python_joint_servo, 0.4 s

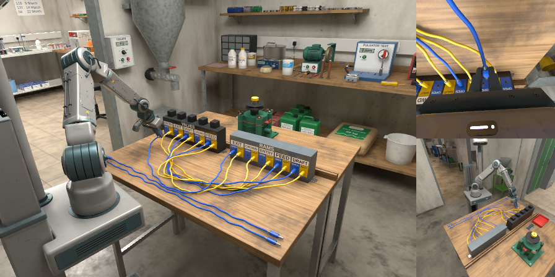R joints -67 43 -37 106 40 15 -5, 553 340 75, 47 11 -87, -20 98 1, 13. Torso joints 492. Base. Camera -186 -860 664, 61 68 -41, 73 -68 -4
arm.servo_j([-1.165, 0.742, -0.643, 1.849, 0.702, 0.257, -0.092])
arm.gripper.move(0.013)
torso.move(0.492)
base.move(0.000, 0.000, 0.000)

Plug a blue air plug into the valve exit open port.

arm.servo_j([-1.086, 0.865, -0.645, 1.691, 0.713, 0.309, -0.044])
arm.gripper.move(0.000)
